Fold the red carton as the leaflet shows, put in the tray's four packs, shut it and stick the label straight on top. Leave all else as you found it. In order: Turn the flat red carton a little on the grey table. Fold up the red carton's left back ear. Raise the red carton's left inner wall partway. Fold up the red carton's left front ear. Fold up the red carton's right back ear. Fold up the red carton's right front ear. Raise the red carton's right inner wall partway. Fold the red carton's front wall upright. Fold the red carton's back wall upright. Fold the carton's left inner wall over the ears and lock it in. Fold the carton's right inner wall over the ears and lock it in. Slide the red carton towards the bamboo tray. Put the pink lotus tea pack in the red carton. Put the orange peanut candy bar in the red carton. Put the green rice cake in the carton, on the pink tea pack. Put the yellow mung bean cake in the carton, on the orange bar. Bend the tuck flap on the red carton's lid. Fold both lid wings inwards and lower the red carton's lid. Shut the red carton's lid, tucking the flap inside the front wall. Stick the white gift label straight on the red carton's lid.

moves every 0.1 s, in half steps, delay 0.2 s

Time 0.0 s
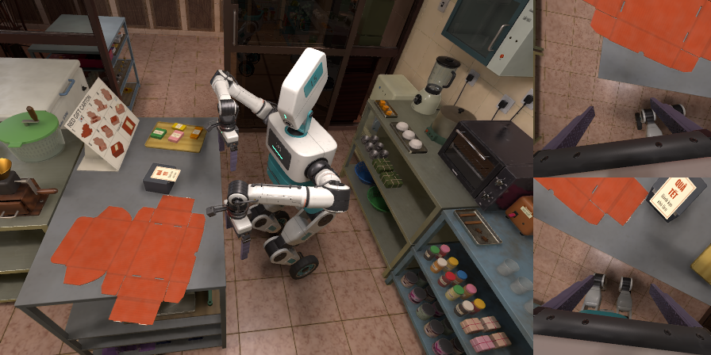C546 R477725492500600500455500590128e464671565 L494734394500600500455500589128e569670398

hold
R500496500 L500496500
R500488500e500488500 L500488500e500488500
R500476500e500474500 L500476500e500474500
R500464500e500464500 L500464500e500464500
R500456500e500460500 L500456500e500460500
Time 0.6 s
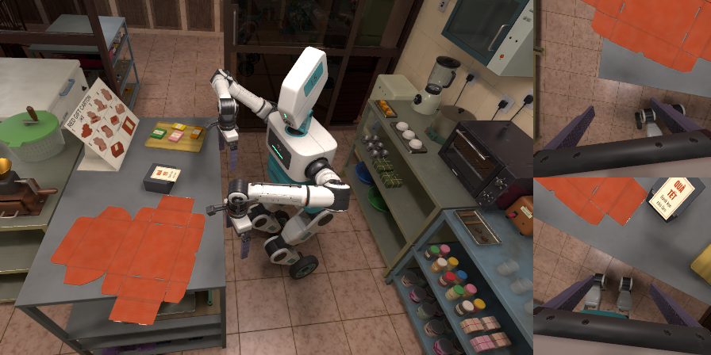C546 R477722492500600500455500590128e464668565 L494731394500600500455500589128e569667398

R500450500e503456499 L500450500e499456502
R500454500e503458499 L500454500e499458502
R500460500e500460500 L500460500e500460500
R500460500e500460500 L500462500e500460500
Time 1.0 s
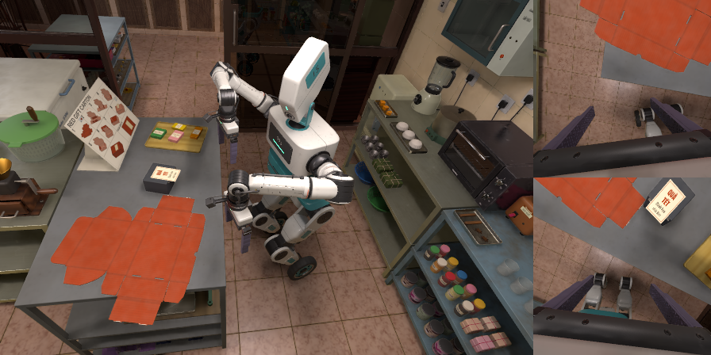C546 R477711492500600500455500590128e464659565 L494720394500600500455500589128e569658399

R500460500e500460500 L500460500e500460500
R500462500e500460500 L500462500e500460500
R500462500e500460500 L500462500e500460500
R500460500e500460500 L500460500e500460500
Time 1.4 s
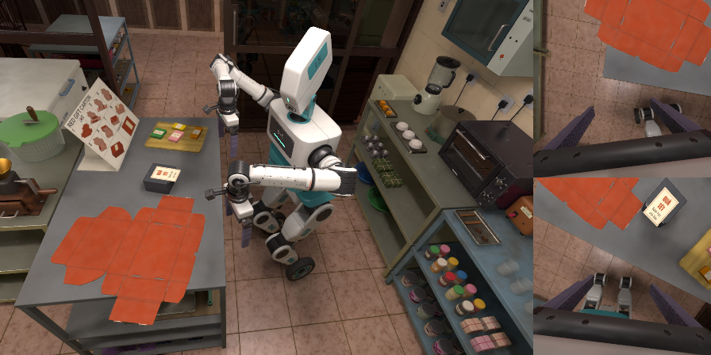C546 R477703492500600500455500590128e464650565 L494712394500600500455500589128e569649399

R500458500e500460500 L500458500e500460500
R500460500e500460500 L500460500e500460500
R500462500e500462500 L500464500e500460500
R500462500e500462500 L500462500e500462500
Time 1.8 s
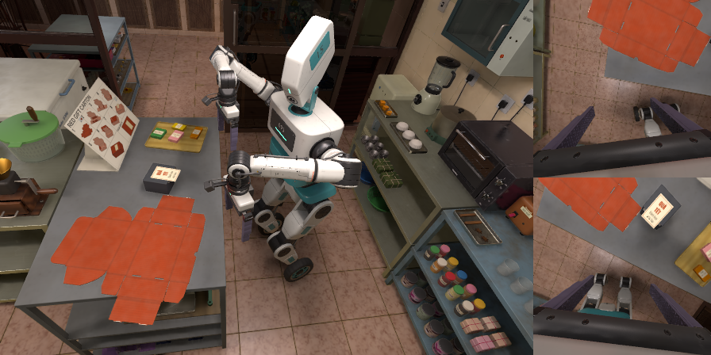C546 R477694492500600500455500590128e464641565 L494703394500600500455500589128e569640399

R500464500e500462500 L500462500e501462498
R500460500e500460500 L500460500e501460498
R500462500e498460499 L500464500e501460498
R500472500e497462501 L500472500e501462496
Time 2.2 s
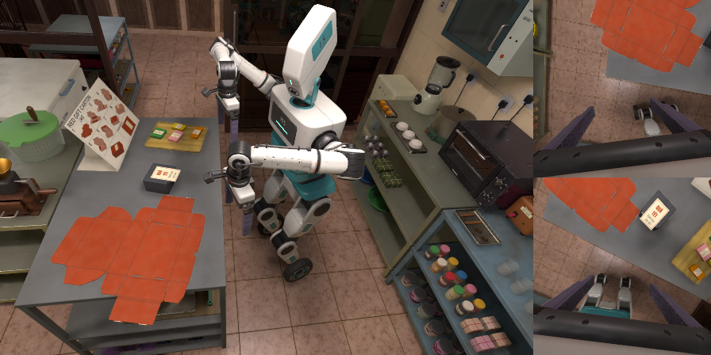C546 R477686492500600500455500589128e464632565 L494695394500600500455500589128e569632399

R500484500e497476501 L500484500e501476498
hold
hold
L500498500
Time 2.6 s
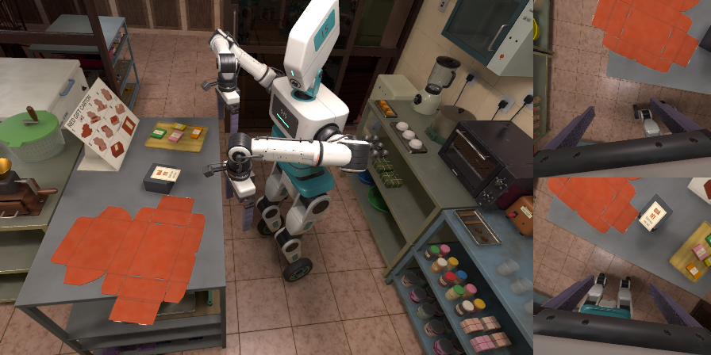C546 R477682492500600500455500590128e464627565 L494691394500600500455500589128e569626398

hold
hold
hold
R500500500 L501498498
L505496493499498502500
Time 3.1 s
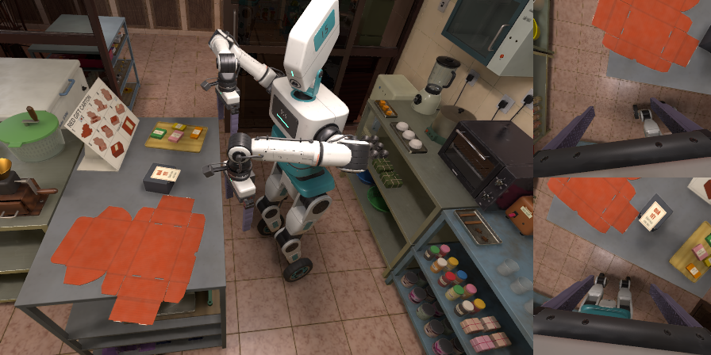C546 R477682492500600500455500590128e464627565 L494691394500600500455500589128e569626398

L509492488499494502500
L514488484499492504500
L516486480499490504500e525494501
L521484478501488504500e529492502
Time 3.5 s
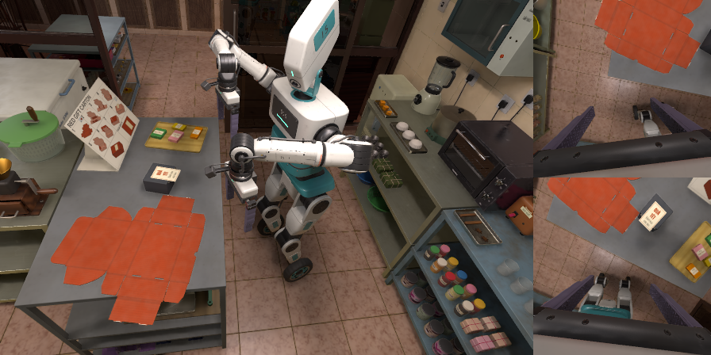C546 R477682492500600500455500590128e464627565 L496689392498600499452500588128e572626398

L524480475500486506500e534496500
L530480470499484508500e540498500
L533480467501482509500e545500499
L535480468501480509500e547502498
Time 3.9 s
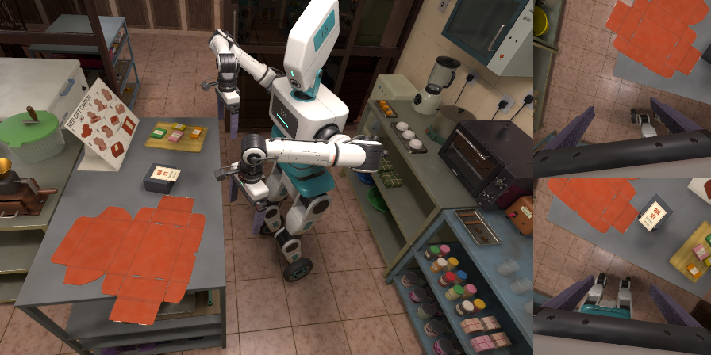C546 R477682492500600500455500590128e464627565 L501685386494600499443497582128e580625398

L539480469503480510500e549506499
L542482471505480510500e553510500
L542486471507478511500e556514499
L542488473506476513500e558518500
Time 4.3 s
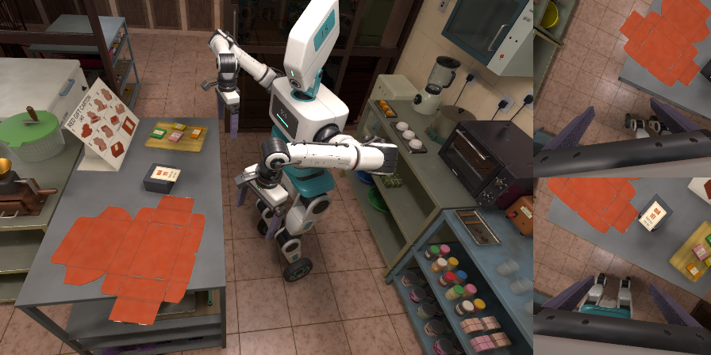C546 R477682492500600500455500590128e464627565 L510681379486599500432490572128e591627397

L542492477508476513500e558524500
L540498483512478515500e556532497
L535502485514480516500e553538496
L529506489514482514500e548542496
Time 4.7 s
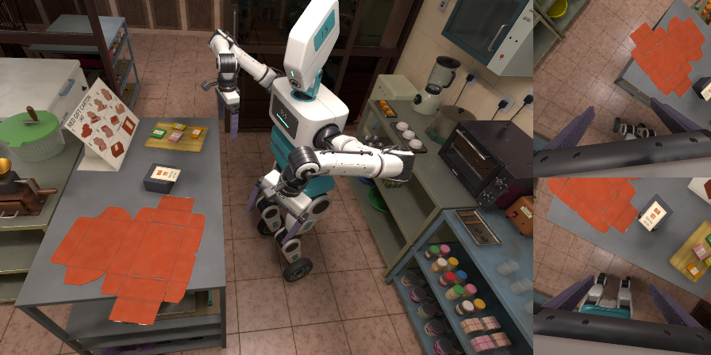C546 R477682492500600500455500590128e464627565 L519679374474597503422477558128e605633397

L522510497516482514500e542546496
L515514505518484515500e538554495
L506516513520488516500e531558492
L496514518522492516500e521562489
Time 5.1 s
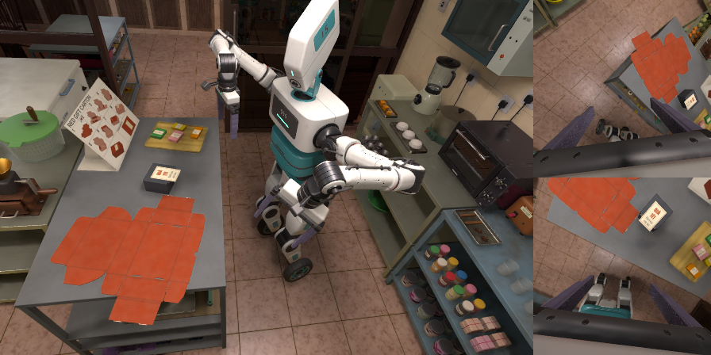C546 R477682492500600500455500590128e464627565 L524681373462592511419461543128e614644396

L485514524522494516500e511562487
L478516532521498514500e501562485
L472522541519504511500e493560485
L470528549519508507500e483560481
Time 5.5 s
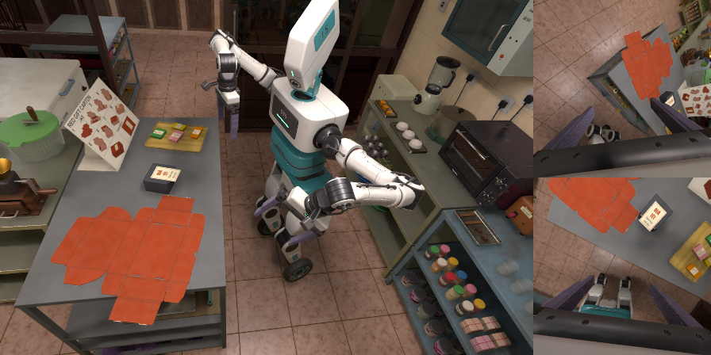C546 R477682492500600500455500590128e464627565 L521685378450584523423445532128e617658393

L467530556519514505500e473554480
L462526563516518502500e461552479
Re500496500 L458520570515520501500e452544480
L456514575511522500500e445534480
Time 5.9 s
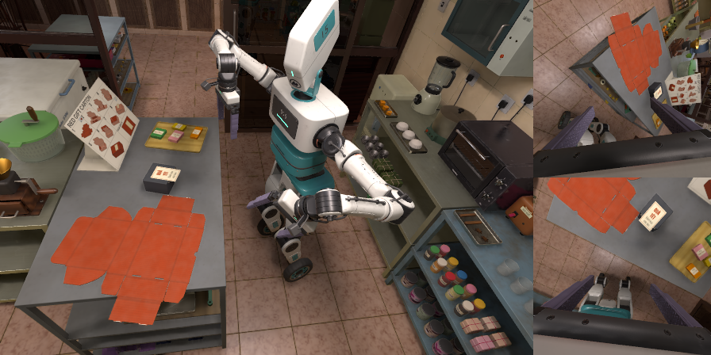C546 R477682492500600500455500589128e464627565 L514691390450577539428438531128e611670389

L455508577506524500500e439526480
L459504579503526499500e434514483
L463500580499526496500e435502485
L467498580496526494500e432490488
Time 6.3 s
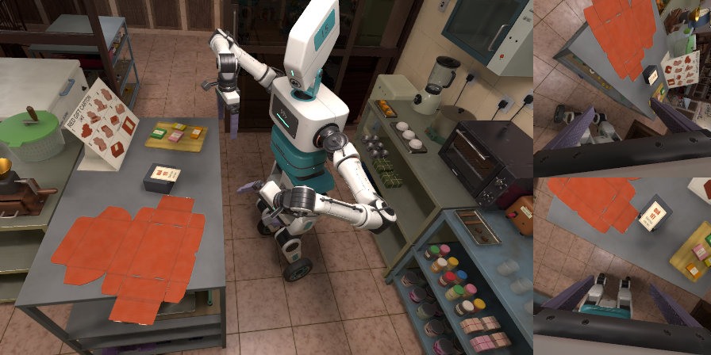C546 R477682492500600500455500590128e464627565 L504693407459575551434437540128e598676385

L474496578491526495500e435486491
L479494571487526495500e436476494
Re500502500 L485494565485524495500e439466499
L489496560484522492500e442462502
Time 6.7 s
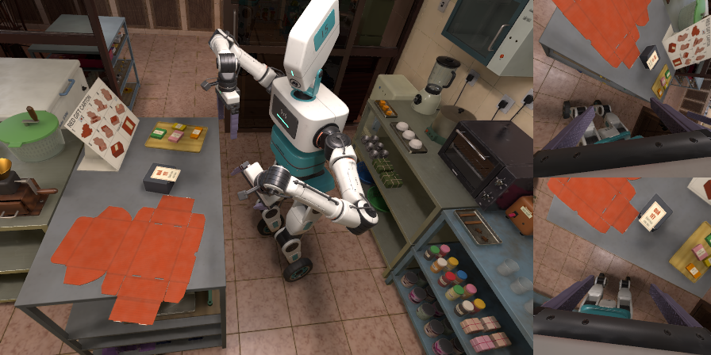C546 R477682492500600500455500590128e464627565 L498692426475581552442444559128e583672383

L494498551481520493500e449458505
L497498544479516493500e457452508
L500498536477514492500e460448511
L502500529477514494500e463448514
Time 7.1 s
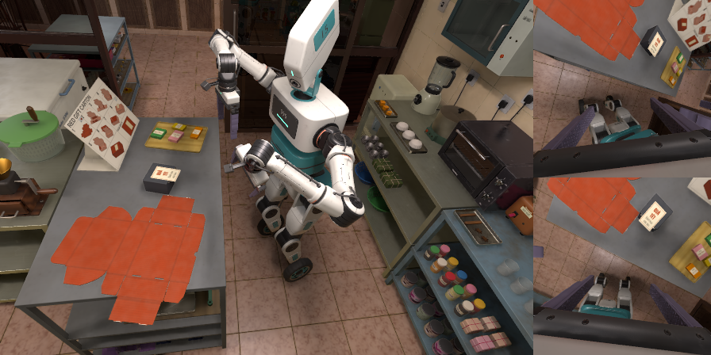C546 R477682492500600500455500590128e464627565 L497692436486589544448456573128e571663384

L503500520477512494500e469450516
L505500515477508494500e472450518
L505498508477506494500e479452518
L505498504478506496500e485454518
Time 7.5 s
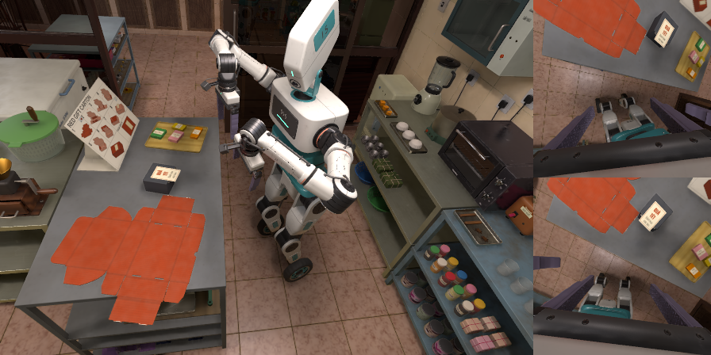C546 R477682492500600500455500590128e464627565 L497692441494596528452473584128e564651388

L506500500480504497500e487458519
L507498498482504496500e489462517
L506498496482502496500
L504498495484502496500e495470515
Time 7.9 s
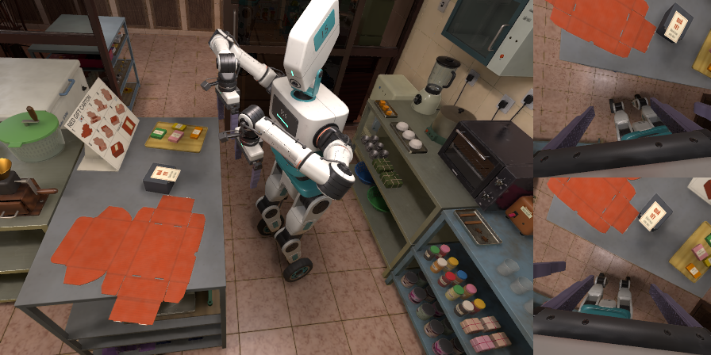C546 R477682492500600500455500590128e464627565 L499691441498599512455488588128e561642392

L504498495488500498500
L503496497490500498500e500478511
L503498497492500499500
hold
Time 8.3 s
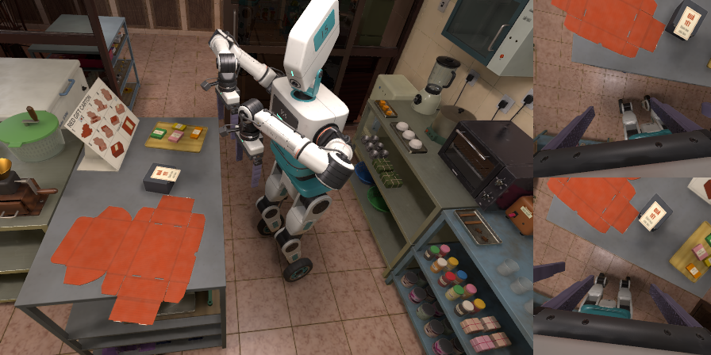C546 R477682492500600500455500590128e464627565 L500691440500600502455498589128e560636395

L501500498
hold
hold
hold
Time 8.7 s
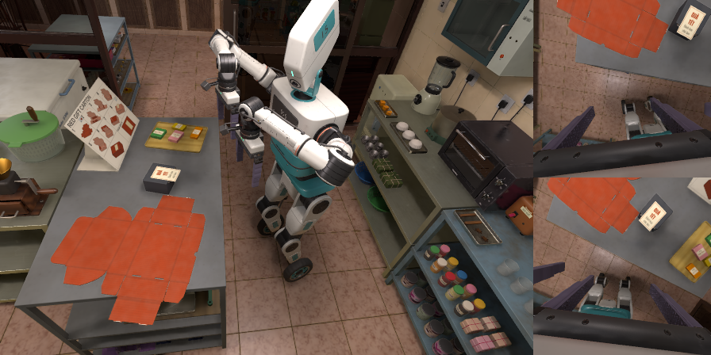C546 R477682492500600500455500590128e464627565 L500691440500600500455500589128e559636395

hold
R503498499499502497500
R506496496497506497500
R511492493496510494500
R518488492495514490500e506492506
R521482489492520487500e509488512
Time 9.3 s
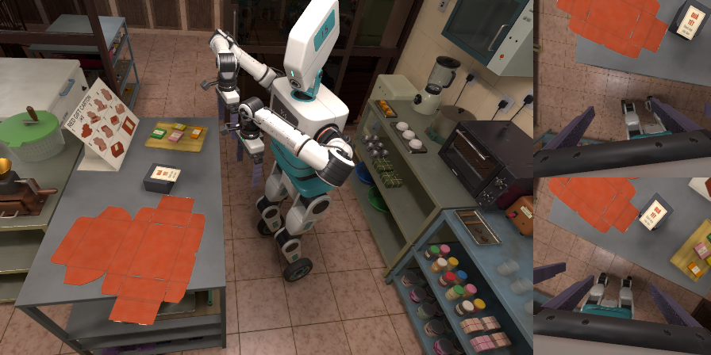C546 R478681491502600498458502591128e464627565 L500691440500600500455500589128e559636395

R524476485491526484500e508488513
R528472482490530480500e507490515
R534464476488534474500e508488518
R537454473487538472500e510486520
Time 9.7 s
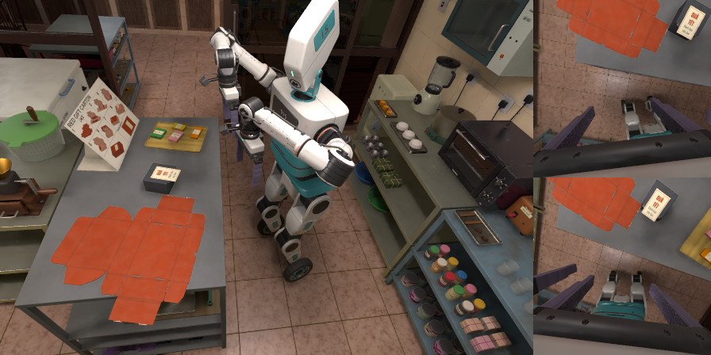C546 R483677489512599491475511596128e466624568 L500691440500600500455500589128e559636395

R539444469486542467500e511486523
R541434464484546462500e512486526
R538420459481550457500e515486529
R534408453480552450500e516486531
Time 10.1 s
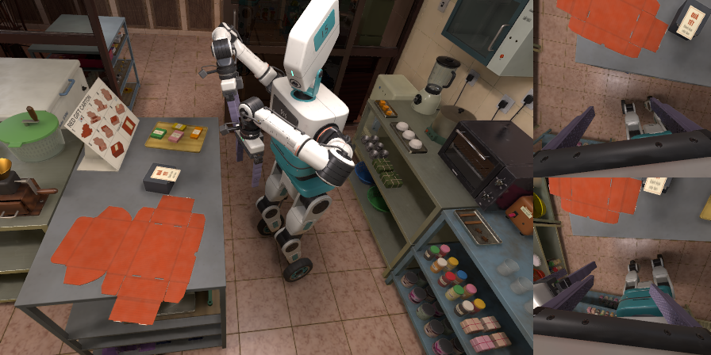C546 R491666482529592475508523597128e468621573 L500691440500600500455500589128e559636395

R525404447476550449500e515490535
R509418446473544456500e510494536
R489442447471536468500e507500534
R472464449468528478500e502506535
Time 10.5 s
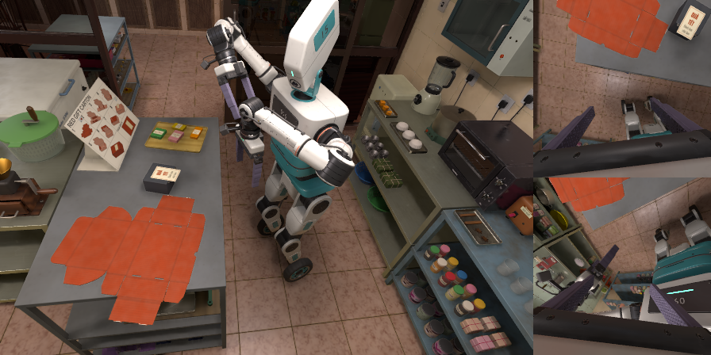C546 R497644470545570444556527578128e472619580 L500691440500600500455499589128e559636395

R461480456466524488500e499512533
R457488461465522496500e499512533
R460490464464522500500e502510530
R467488469463520502500e502508529
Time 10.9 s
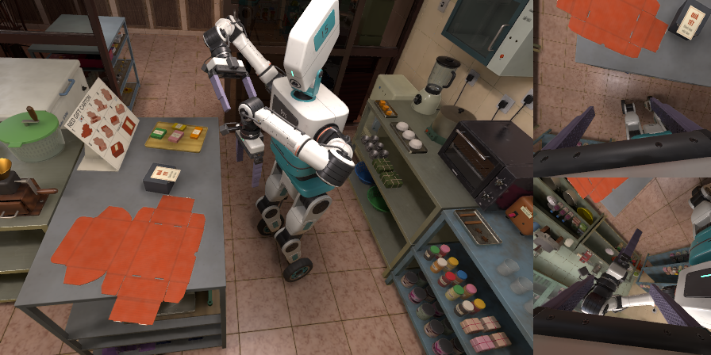C546 R491639461540551424572534560128e472620587 L500691440500600500455500589128e559636395

R473484475464520504500e503508527
R475484480466522507500e506506525
R474488489467524509500e508504524
R467496497473528511500e509502522
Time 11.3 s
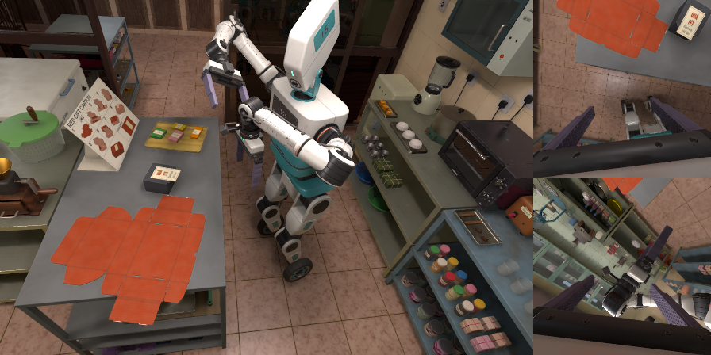C546 R483636454523526406579551534128e473622593 L500691440500600500455500589128e559636395

R454506505478534507500
R438512512484542490500e505504517
R418514515488552451500e500504511
R410512514486552408500e496504501
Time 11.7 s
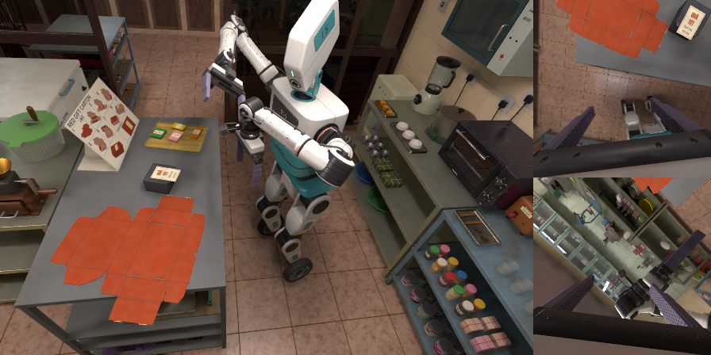C546 R476636455502511401581558508128e474623597 L500691440500600500455499589128e559636395

R421506508481544389500e492506493
R435504502478536390500e491504488
R446506502474532395500e490504488
R453508502473530397500e490506488
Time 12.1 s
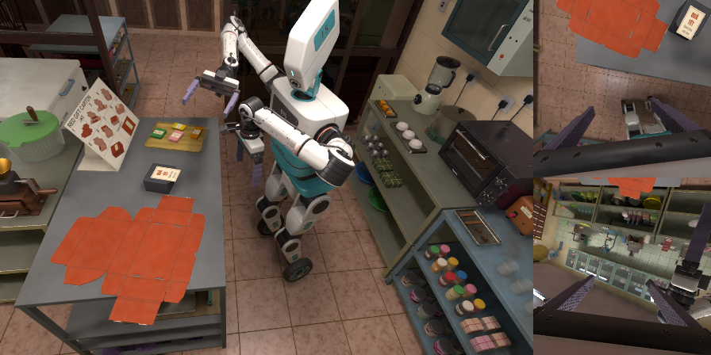C546 R458639457473509404596493472128e472624596 L500691440500600500455500589128e559636395

R456514505473530399500e490508488
R459520507472532401500e490506488
R463526508471534402500e490506488
R467530509473534405500e490508488
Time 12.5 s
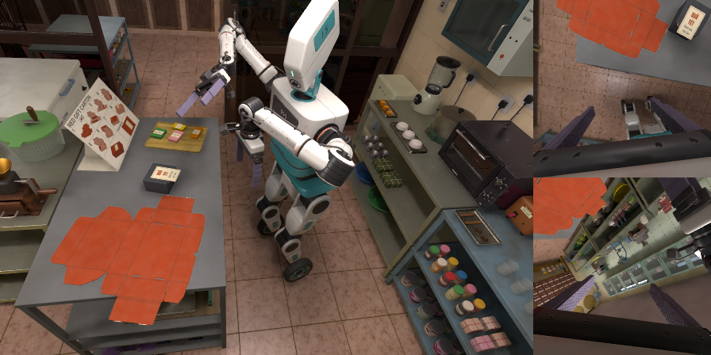C546 R448641458461517410553424463128e470626594 L500691440500600500455500589128e559636395

R470534513474538408500e490508488
R470538517475542410500e491506488
R472546526479546412500e493506491
R472554537483552413500e494504494
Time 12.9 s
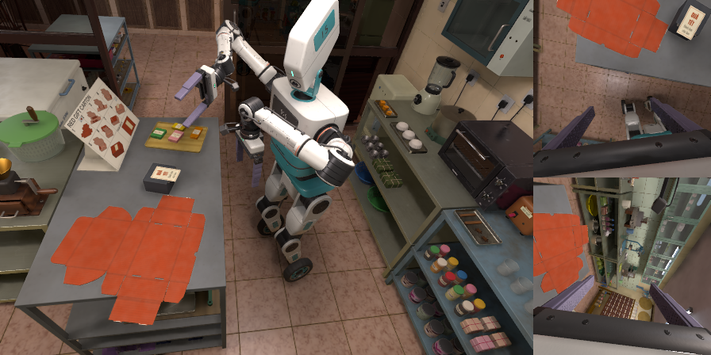C546 R440649461452532418470407481128e468627592 L500691440500600500455500589128e559636395

R476560549486558416500
R484570562493562419500
R494572575500564423500
R509568580506564430500
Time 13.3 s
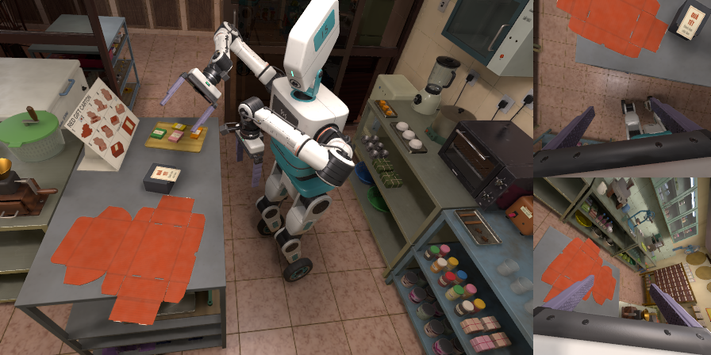C546 R435661470449553433422438510128e467629590 L500691440500600500455500589128e559636395

R524562581510560436500e496502494
R537554579512556443500e495506496
R543544575515552448500e497502497
R550532569517546453500e498500495
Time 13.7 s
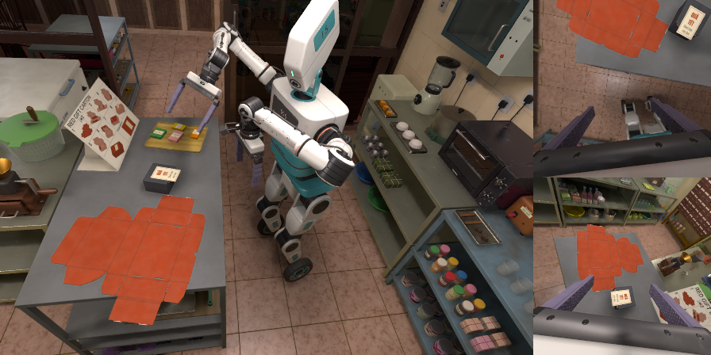C546 R438675487458581458415481549128e466629590 L500691440500600500455499589128e559636395

R552524563517540459500e498500495
R549518558517536464500e499500496
R545510552517532470500e499500496
R541504545518526475500e498500493
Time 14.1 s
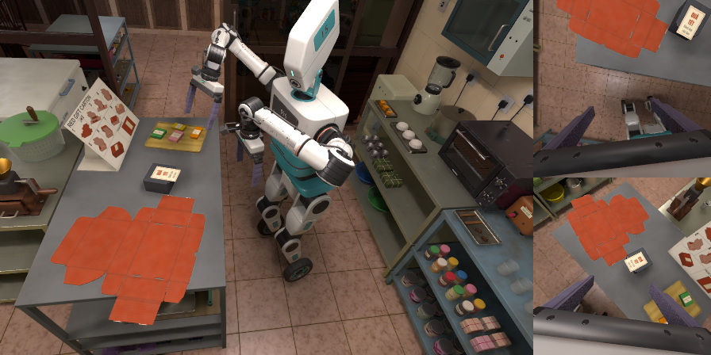C546 R449682502477595480433500574128e466629590 L500691440500600500455500589128e560636395

R539500540516522478500e498500495
R533498533513518481500
R525498526511514487500
R518498519508510490500
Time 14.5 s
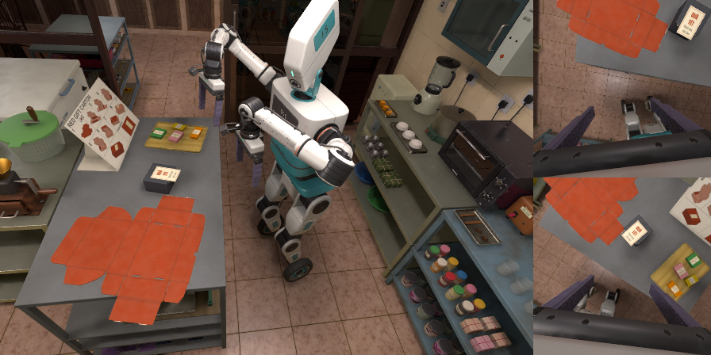C546 R459682512494600495450501587128e466629589 L500691440500600500455499589128e559636395

R512498513505506493500
R507498509504504495500
hold
hold
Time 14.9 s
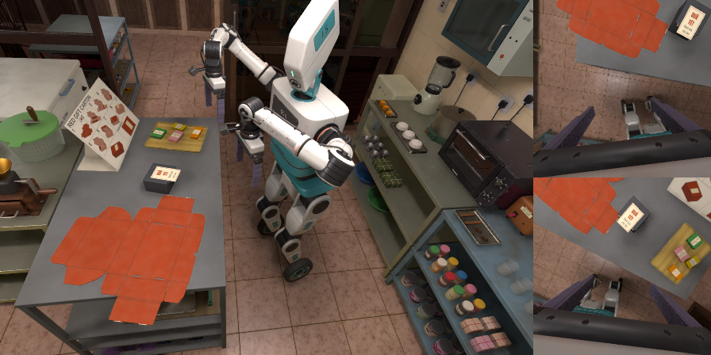C546 R462682515500600499455500589128e466629590 L500691440500600500455500589128e559636395

hold
B500500503
B500500510
B500500520
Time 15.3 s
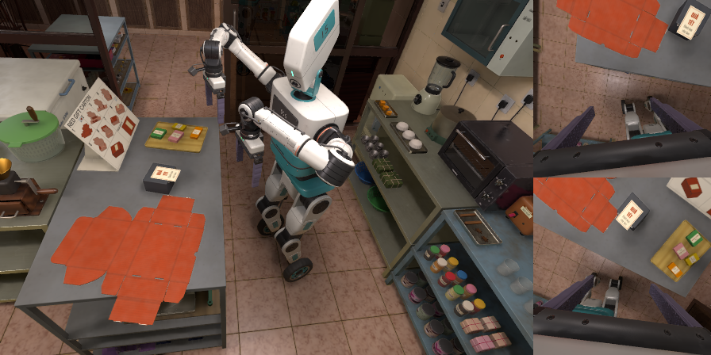C546 R462682516500600500455500589128e466629589 L500691439500600500455500589128e560636395

R501500498 B500500530
L503500499 B500500539
R501500498 B500500547
R501500498 B500500554
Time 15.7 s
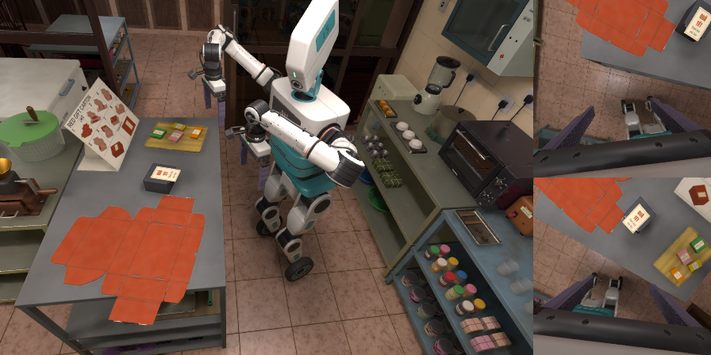C546 R463682505500600500446500584128e460629580 L509691433500600500446500584128e571636395

B500500561
R501500498 L501500498 B500500567
B500500572
B500500575
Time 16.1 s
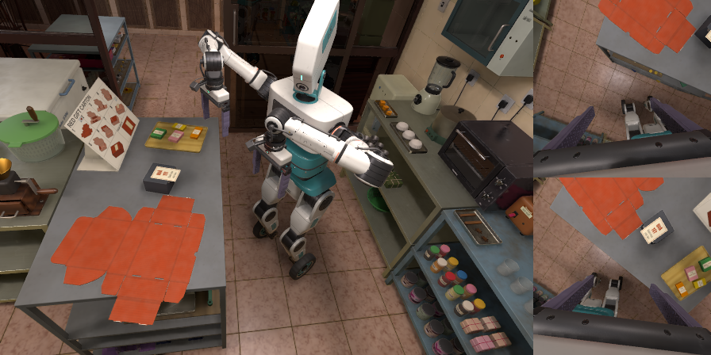C546 R467682488500600500433500574128e451629560 L524691425500600500433499574128e594636398

B500500578
R500500500 B500500580
B500500580
B500500579
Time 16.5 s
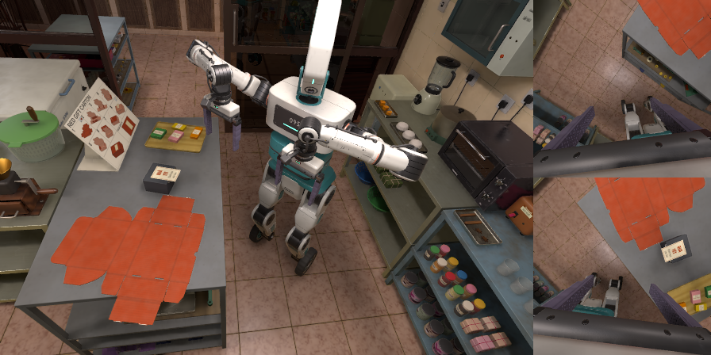C546 R477682465500600500417500556128e445629531 L548691417499600500417499556128e622636408

B500500577
B500500574
B500500570
B500500565
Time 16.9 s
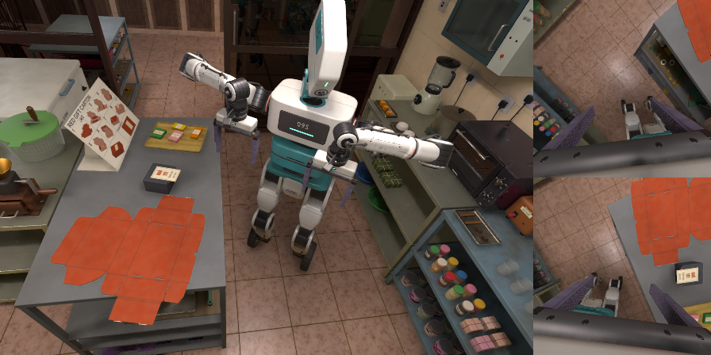C546 R493682446500600501406500535128e446629502 L572691416499600500406499535128e647636424

B500500559
B500500552
B500500544
B500500535
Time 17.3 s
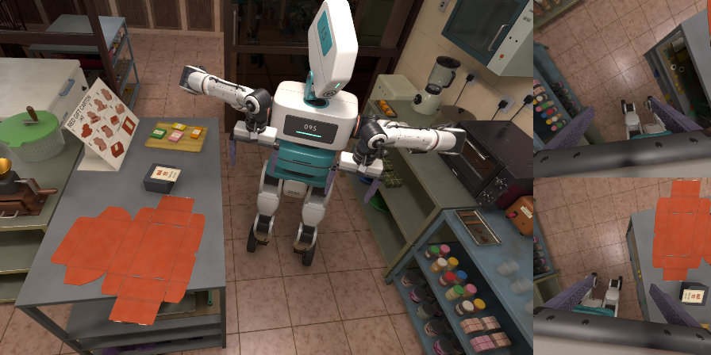C546 R508682434500600500402500518128e451629481 L591691419499600500402499518128e663636440

R497500501 L498500499 B500500527
B500500517
R497500501 L497500501 B500500508
L497500501 B505500501
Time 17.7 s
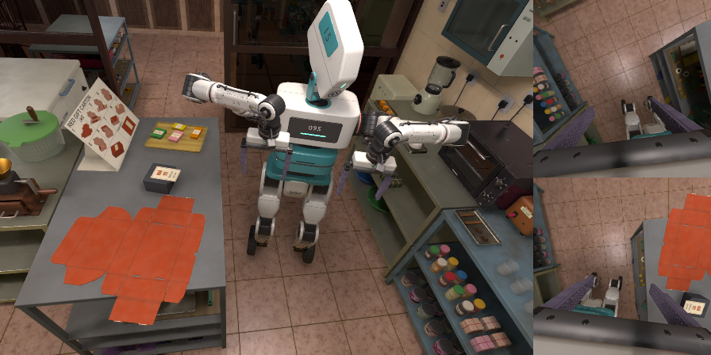C546 R515682429500600500400500509128e455629471 L600691421499600500400499509128e669636449

B515500499
B528500500
B540500500
B550500500
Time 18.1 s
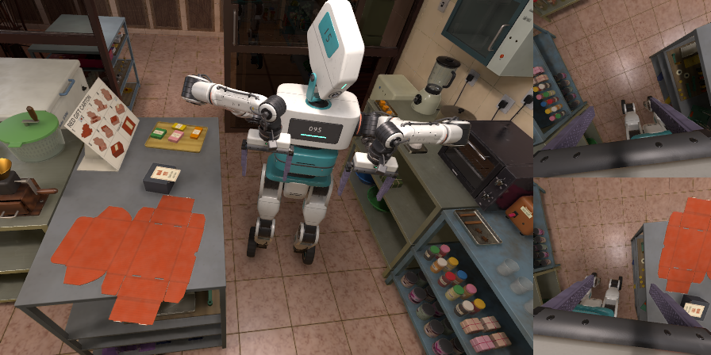C546 R515681424500600500400500509128e454629465 L599690416499600500400500509128e669636443

B557500500
B562500500
B563500499
B562500499
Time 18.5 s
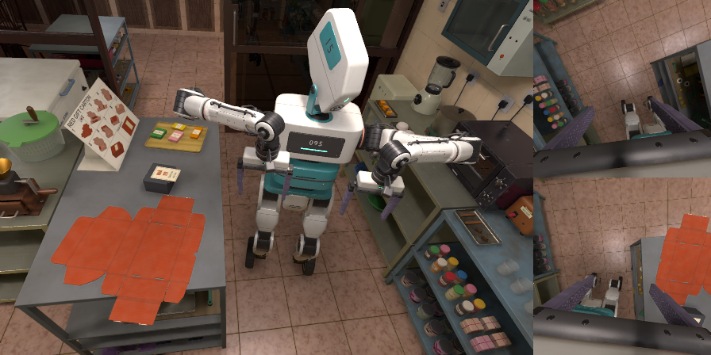C546 R512682399500600500400500509128e452629441 L597691392500600500400500509128e666636419

L500500500 B559500500
B553500500
B545500500
B534500500
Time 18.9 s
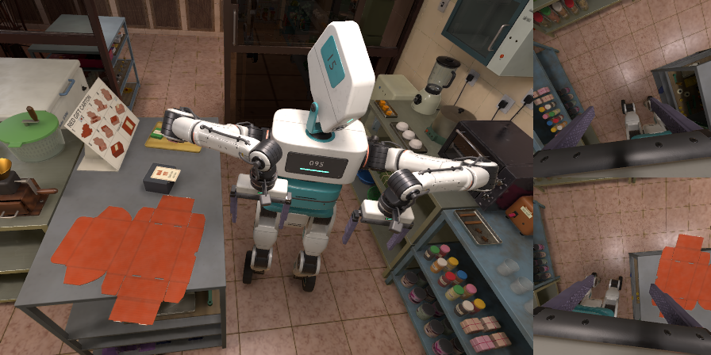C546 R510682373500600500400500509128e449629415 L595691365500600500400500509128e664636393

B523500500
B510500500
B502500496
B499500489
